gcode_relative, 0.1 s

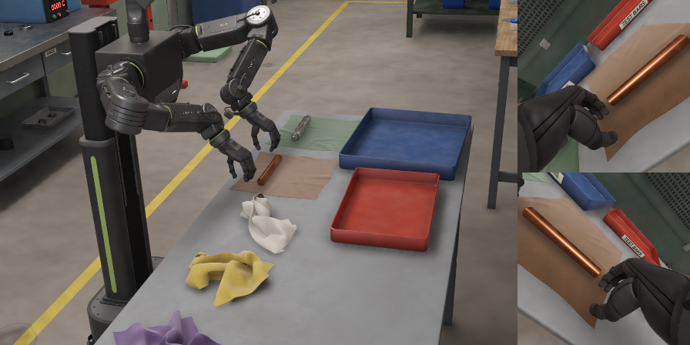R 436 -202 857, 0 0 -100, 100 -1 0, 30, tips 13 18 104, 18 61 106, 3 60 105, -11 61 102, -23 63 92. L 443 7 857, 1 0 -100, -100 1 -1, 29, tips 12 -18 104, 18 -60 105, 3 -60 105, -10 -61 102, -23 -63 92. Base. Camera 1103 -1980 1757, -30 86 -43, 95 30 -5

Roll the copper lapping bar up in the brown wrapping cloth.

T1 G91 G1 X-0.4 Y-0.3 Z-4.8 A0.0 B0.0 C0.0 S30.3
T2 G91 G1 X-0.2 Y0.0 Z-4.8 A0.0 B0.0 C0.0 S29.9
